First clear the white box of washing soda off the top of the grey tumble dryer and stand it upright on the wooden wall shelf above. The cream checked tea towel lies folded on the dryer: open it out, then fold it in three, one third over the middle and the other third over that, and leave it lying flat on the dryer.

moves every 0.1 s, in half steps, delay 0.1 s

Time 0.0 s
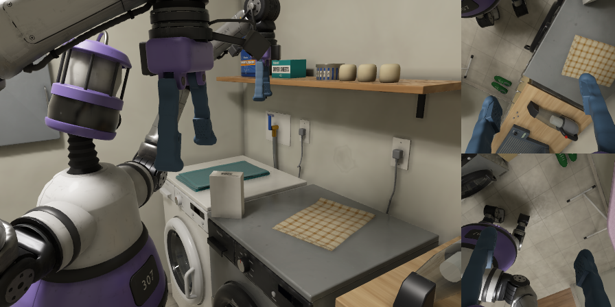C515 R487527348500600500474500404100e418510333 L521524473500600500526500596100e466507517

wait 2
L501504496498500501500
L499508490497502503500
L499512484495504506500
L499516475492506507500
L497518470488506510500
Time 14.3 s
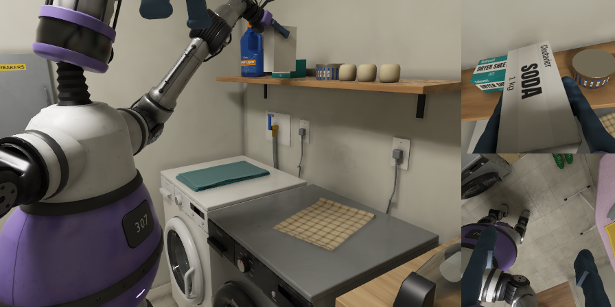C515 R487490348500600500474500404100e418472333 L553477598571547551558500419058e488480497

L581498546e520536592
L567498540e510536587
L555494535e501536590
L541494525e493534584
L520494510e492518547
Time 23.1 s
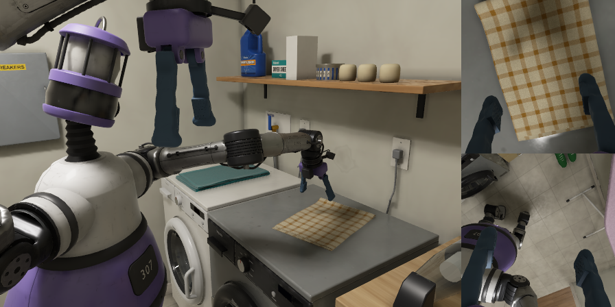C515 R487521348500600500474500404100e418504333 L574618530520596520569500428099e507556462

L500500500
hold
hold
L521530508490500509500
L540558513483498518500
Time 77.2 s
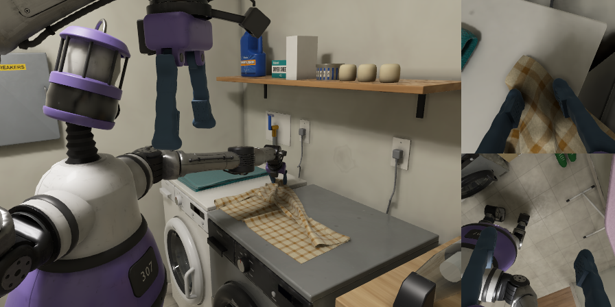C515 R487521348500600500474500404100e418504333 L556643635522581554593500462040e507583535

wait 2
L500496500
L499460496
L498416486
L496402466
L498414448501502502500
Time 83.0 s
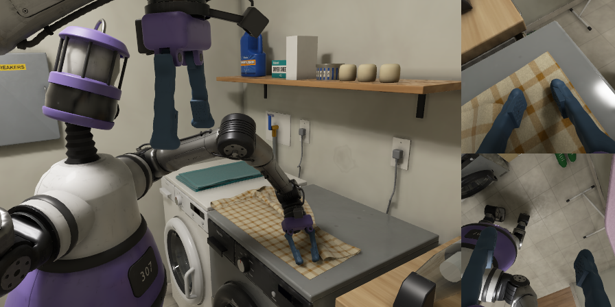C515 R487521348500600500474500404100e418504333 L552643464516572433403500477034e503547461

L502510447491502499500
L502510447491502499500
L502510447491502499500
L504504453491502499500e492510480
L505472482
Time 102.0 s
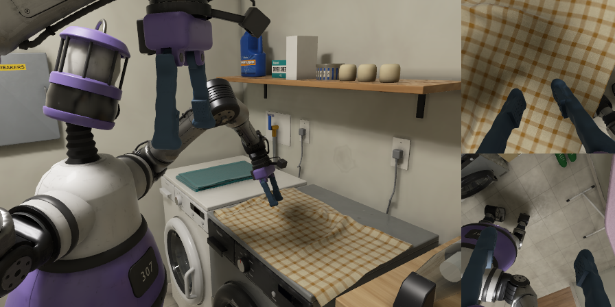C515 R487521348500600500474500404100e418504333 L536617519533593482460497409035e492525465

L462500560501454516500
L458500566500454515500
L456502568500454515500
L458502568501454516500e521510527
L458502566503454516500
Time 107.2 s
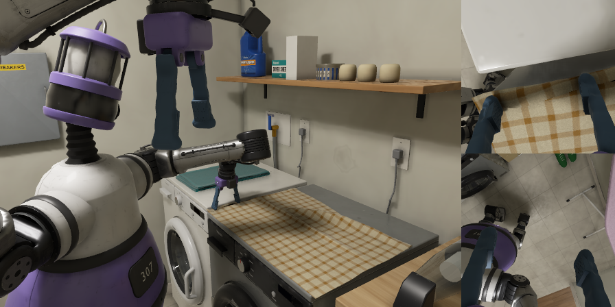C515 R487521348500600500474500404100e418504333 L490644576494599508583501556099e516562500

L514422519502504499487
L536430514504520501500
L554456512504536501472
L574468517505546503500
L588468521507550502485
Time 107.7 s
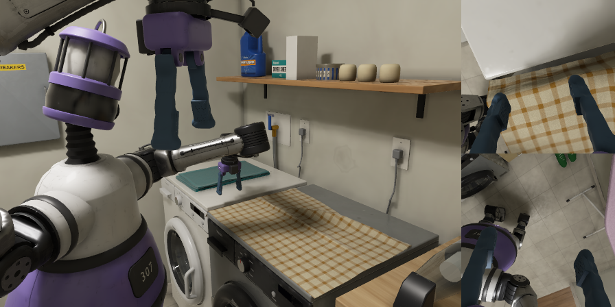C515 R487521348500600500474500404100e418504333 L497630580495599511590499543071e515557498

L594464519508550500500
L594464519508550500483
L594464519506552500500
L588468519506548500500
L552480511504528501500
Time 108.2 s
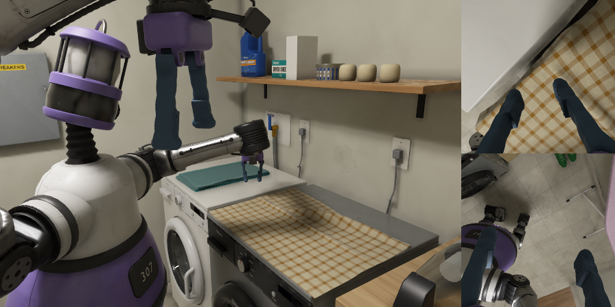C515 R487521348500600500474500404100e418504333 L523620585501598519600500494040e515555496

L516494503502508499500
hold
hold
L500500500
hold
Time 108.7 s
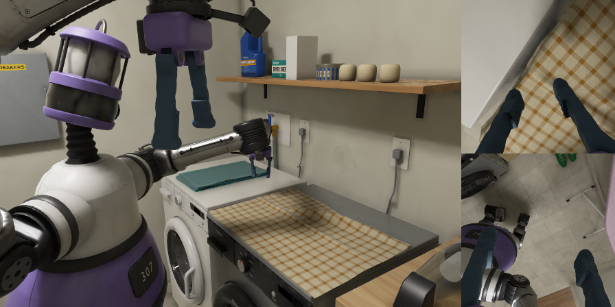C515 R487521348500600500474500404100e418504333 L529618587503598520598500482040e514554497

hold
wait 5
L540506473503520497497
L578512448506540494494
L592512438508546493500
L592512438508544491497
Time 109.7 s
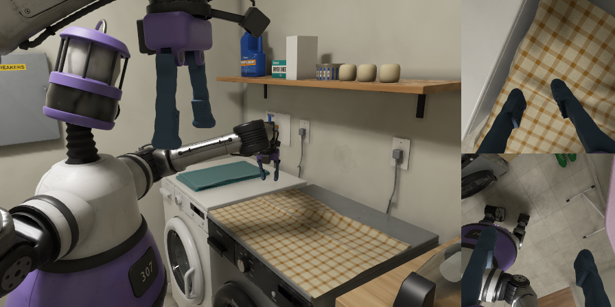C515 R487521348500600500474500404100e418504333 L543620578512597522591498459034e514555489

L592514438508544491500
L590514438508546491497e497502470
L590514438508546491500e497500476
L592512438508544491500
L590512438506544494500
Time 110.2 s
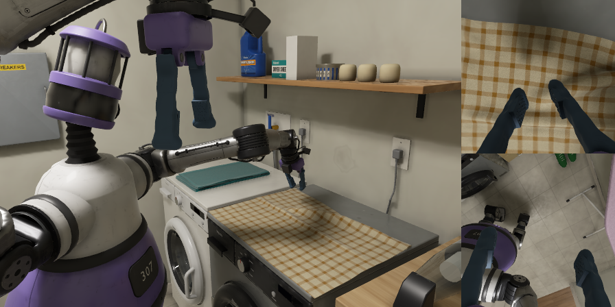C515 R487521348500600500474500404100e418504333 L566623562528594521569496427029e513555482

L590512438506546492495
L583512443508546491500
L574512448508544491500
L567518454506538492500
L557530461505528494500
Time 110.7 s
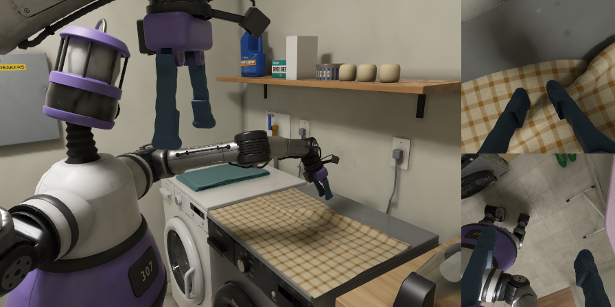C515 R487521348500600500474500404100e418504333 L589627546541590513532499405024e514560480

L540560473503516495500
L522584485499504498497
L509572495500500500497
L504546501501498497500
L511518507502492493500
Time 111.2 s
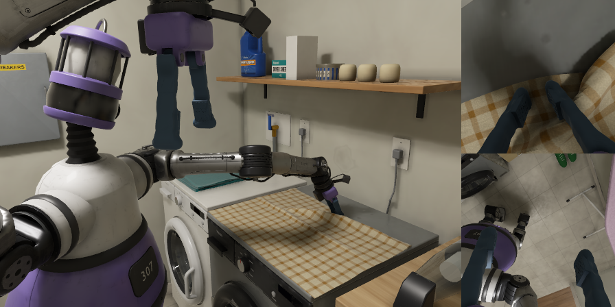C515 R487521348500600500474500404100e418504333 L597643541544589510522500402021e516570483

L521510512503486489500
L531510518504484486500
L531510520504484486500
L529510520504482486500
L526506517505484488500
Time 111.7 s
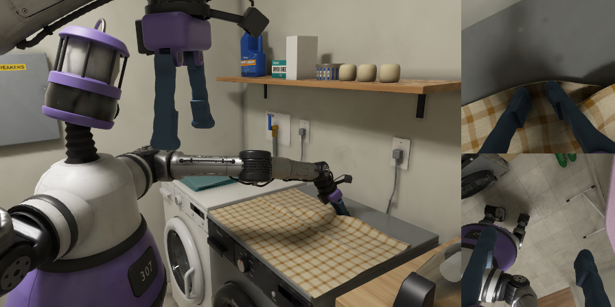C515 R487521348500600500474500404100e418504333 L604643544553583519534500406021e516574484

L514476504502490493500
L502442485501496496506
L498432454503506495500
L498448427502514493510e481454441
L501464416502516493500e479462440
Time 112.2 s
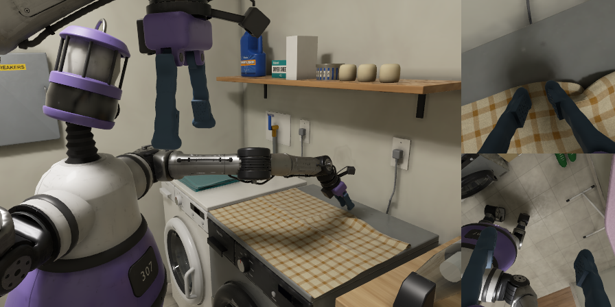C515 R487521348500600500474500404100e418504333 L606632538558579522536500407025e515571478

L505468415502516493505e478470444
L505468415502516493500
L503470415502514493504
L502470413502514493500
L502472420502514493500
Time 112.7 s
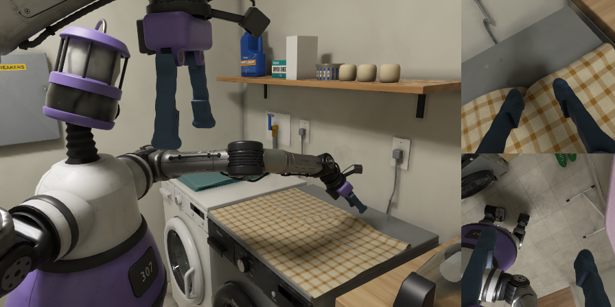C515 R487521348500600500474500404100e418504333 L607622512567573514521500402040e507562459

L502482451
L502496485500502500500
hold
hold
L526524471499498498500
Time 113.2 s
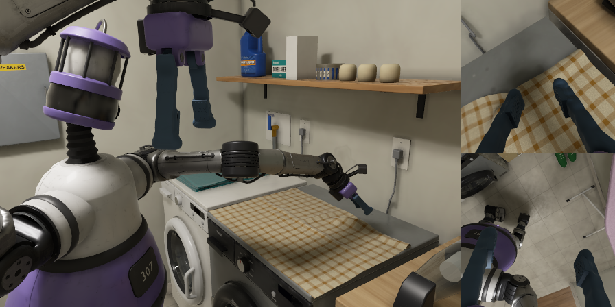C515 R487521348500600500474500404100e418504333 L607620506568572512517500402040e505561456

L553546442499494498497
L561558433502492499500
L563558439501492497500
L559562454
L552566473499498498500
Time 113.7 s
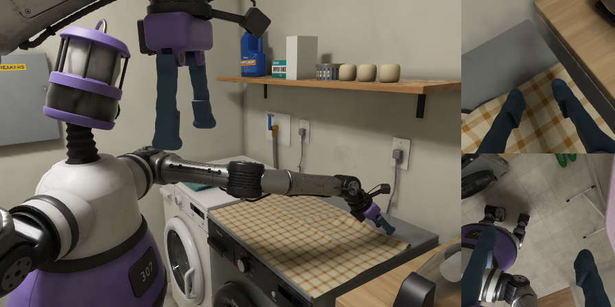C515 R487521348500600500474500404100e418504333 L621633491568571516523500403037e508575459

L532556488
L510538497499500498493
L501516497
L500512494498500501490
L502512499499500503490
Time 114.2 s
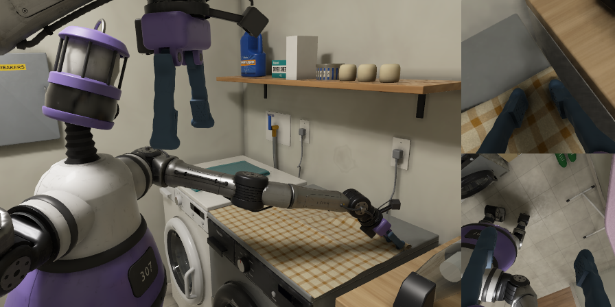C515 R487521348501600500474500404100e418504333 L627642488569570517524500403026e511587468

L501512502499500503492
hold
L499512498498500501495
L500512500
L501512502499500503495
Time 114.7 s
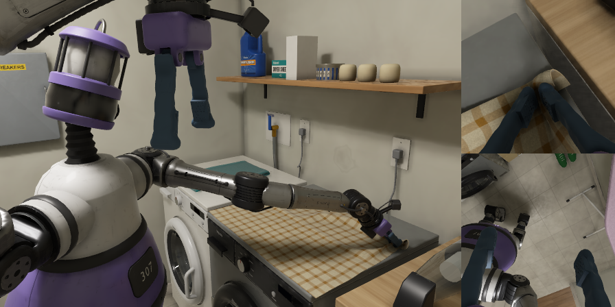C515 R487521348500600500474500404100e418504333 L627643488569570517524500403005e511587469

L502512499
hold
L502512499500500500500
hold
hold
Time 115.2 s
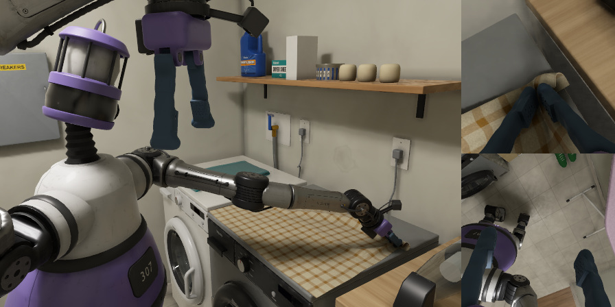C515 R487521348500600500474500404100e418504333 L627643488569570517524500403002e512587470

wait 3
L488474523497498505500
L474438546497496509500
L468420558495496512500
L461426564495494512500
L460438573496492514500
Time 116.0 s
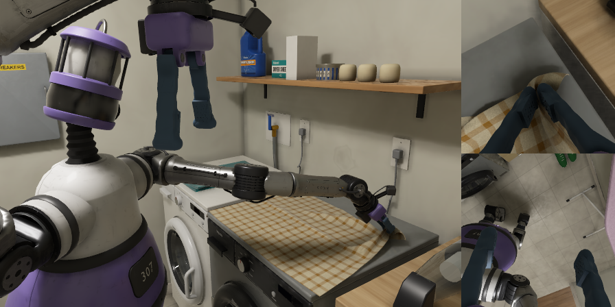C515 R487521348500600500474500404100e418504333 L623632496565574517526499403002e511577466

L457448576495492516500
L455456583495492516500
L452466586495490516500
L450484589495490516500e508466537
L451500591493490517500
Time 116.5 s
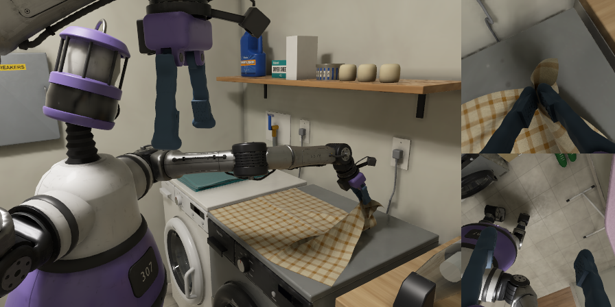C515 R487521348500600500474500404100e418504333 L611618518553583517533498406002e512564470

L451516591493490517500
L452528588495492516500
L452542582495492516500
L457554576495492516500
L464560566495494512500
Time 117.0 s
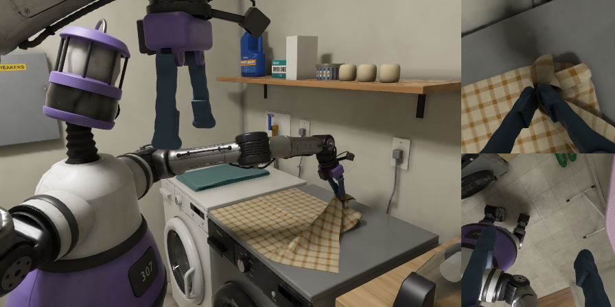C515 R487521348500600500474500404100e418504333 L597623543537592516542498409002e515561484

L469562556497494509500
L474562546499494509500
L481558533498496507500
L491534518
L497510505
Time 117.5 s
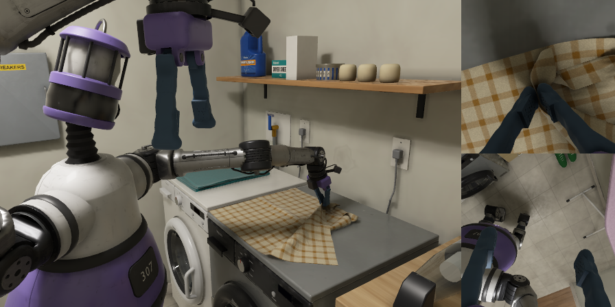C515 R487521348500600500474500404100e418504333 L588641558527595514547500412002e517571496

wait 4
L500500500
hold
hold
hold
L499498503500500500534
L497498503
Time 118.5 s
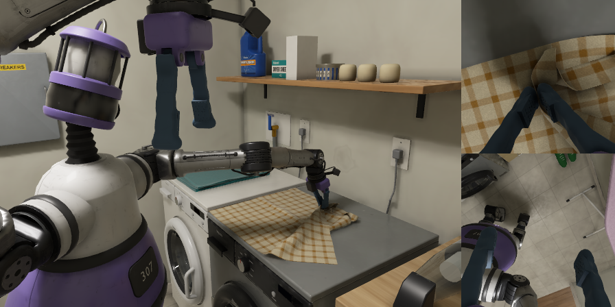C515 R487521348500600500474500404100e418504333 L588642558527595514547500411002e517571496

L498502501
L501506497
L499506498
L497504505
L491502518
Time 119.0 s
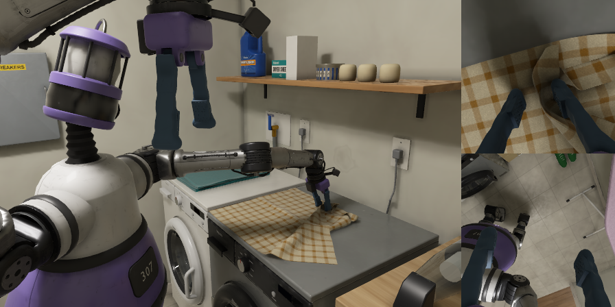C515 R487521348500600500474500404100e418504333 L588642558527595514547500411036e517571496

L484502530
L482500535
L483500533
L490500520
hold
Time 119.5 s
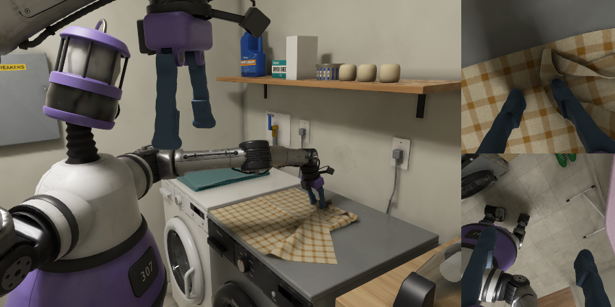C515 R487521348500600500474500404100e418504333 L584643566527595514547500411036e517571501

L500500500
hold
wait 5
L491502518
L481502533
L477500541
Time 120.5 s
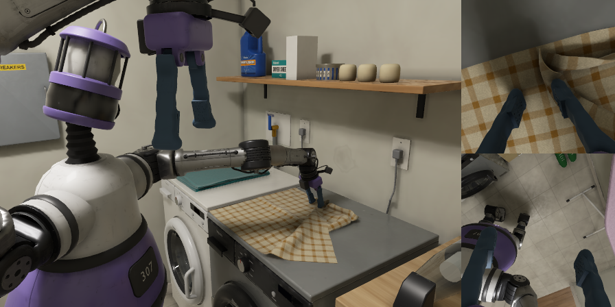C515 R487521348500600500474500404100e418504333 L583643568527595514547500411036e517571502

L480492538
L490454520
L497416497500502500500
L496418461500510500500
L494440433500520500500
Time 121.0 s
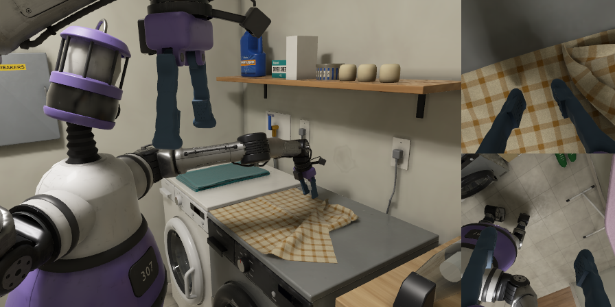C515 R487521348500600500474500404100e418504333 L579633574528595513546499411036e516565504

L493458412500528500500
L492470402501530502500
L491474396501530502500
L490474394500532500500e477462426
L492476394500532500500e472462431
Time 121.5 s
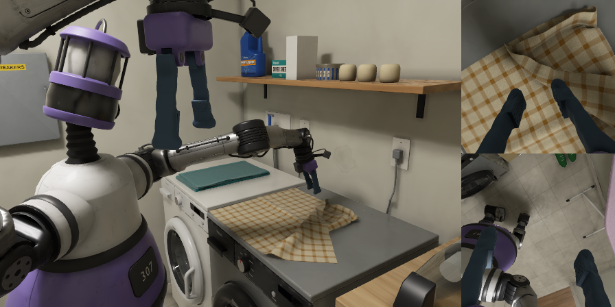C515 R487521348500600500474500404100e418504333 L577620547531595506519500402036e511550480

L492480395498532501500
L492486394497534499500
L494490393499538496503
L493492391499540496500
L493494391496540495500
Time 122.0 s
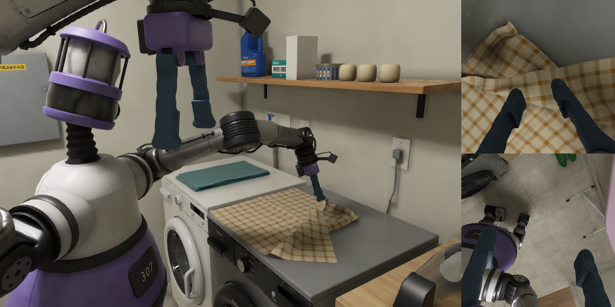C515 R487521348500600500474500404100e418504333 L575616521533594496489500401036e504544465

L494500393496542495500
L494502393498542492500
L491504392498542492500e467488462
L494502399496538495500e471474480
L496500440497522497500e484476497
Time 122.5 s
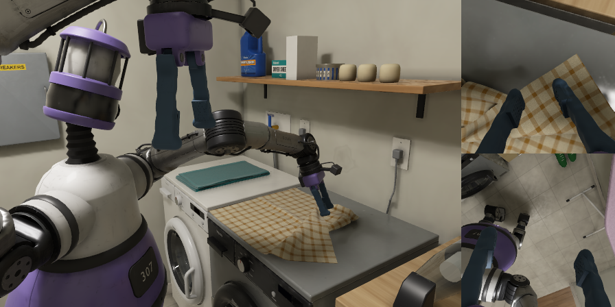C515 R487521348500600500474500404100e418504333 L572616487534592479448500415039e493540451

L498500482
hold
hold
hold
hold
hold
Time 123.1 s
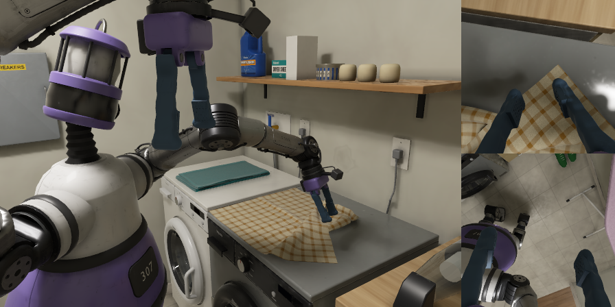C515 R487521348500600500474500404100e418504333 L572616482533591476443500418039e493538451

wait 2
L498524492508500512503e506512498
L493546485516498524500e511524496
L495556483519498528500e513532496
L493554483519498528500e515538495
L491548486519496528500e517544495
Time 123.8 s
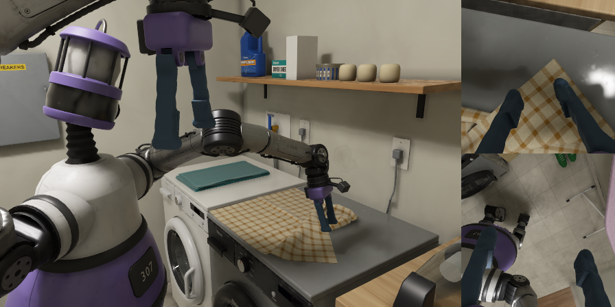C515 R487521348500600500474500404100e418504333 L571624480520597486443499418042e495543450

L494546487518498526500e520548498
L497558490512498517500
L500570492504498507500
L498558494
L499536498499500498492
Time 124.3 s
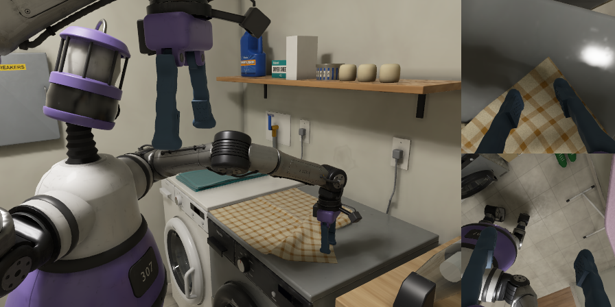C515 R487521348500600500474500404100e418504333 L570640476501600499445500416042e500556450

L499516498
L497510497500500500490
L499510498
L501510502499500503490
L500510500498500501490
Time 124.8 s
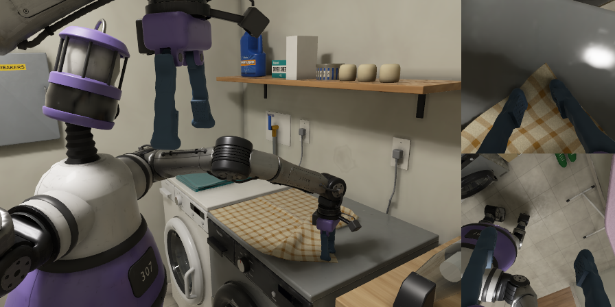C515 R487521348500600500474500404100e418504333 L570644476502600499445500416032e500558450

L497510499500500500490
L497510499500500500490
L500510500498500501494
L498510501498500501494
L497510499
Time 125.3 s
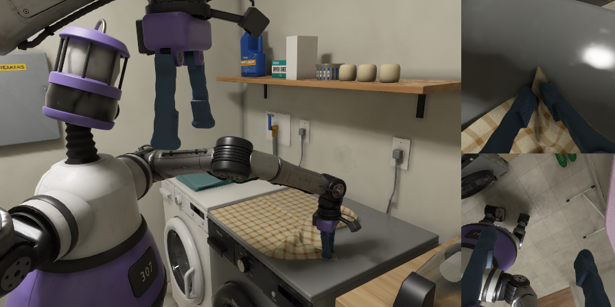C515 R487521348500600500474500404100e418504333 L570645476502600499445500416003e500558450

hold
hold
hold
hold
hold
L483468514497502497500
